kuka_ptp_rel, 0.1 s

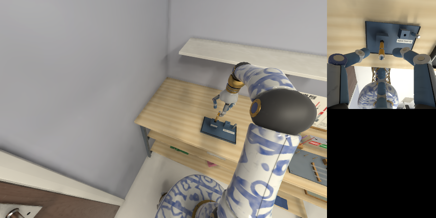R joints -9 30 -3 81 1 69 121, 568 65 173, 0 -1 -100, -41 -91 1, 54, tips 0 -36 146, 30 17 147, -29 17 146. Torso joints 451. Base. Camera 12 184 694, 61 28 -74, 41 -91 0

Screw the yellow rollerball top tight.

PTP_REL {A1 -0.01, A2 -1.29, A3 -0.11, A4 -0.26, A5 -0.02, A6 1.54, A7 -0.09}
GRIP(68.8)
